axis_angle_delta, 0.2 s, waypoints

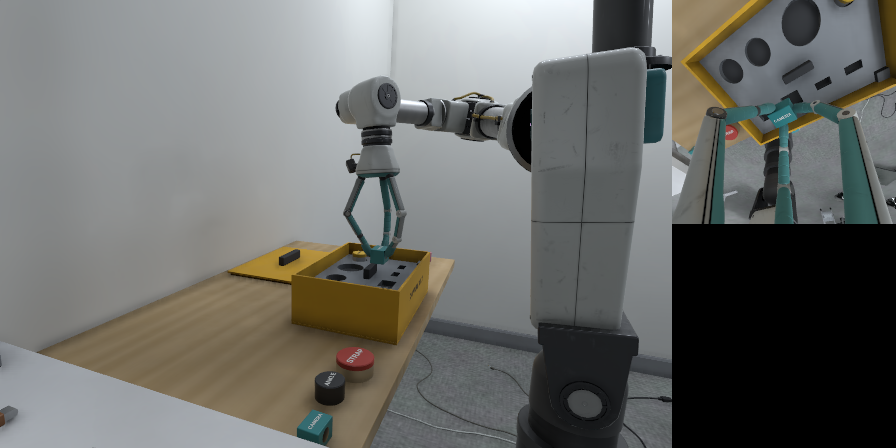R 334 -211 142, -10 6 -99, -84 -54 5, 30, tips 0 -22 199, 18 11 199, -18 10 200. Base. Camera 79 539 343, 42 -89 -19, -90 -43 2

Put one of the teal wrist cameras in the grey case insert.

position: -1.0 -1.4 -0.5; rotation: -0.33 0.33 0.88 0.6; gripper: 1.5; thumb: 0.0 0.6 -0.1; index: -0.7 -0.4 -0.2; middle: 0.9 -0.7 -0.3
base: 0.0 0.0 0.0
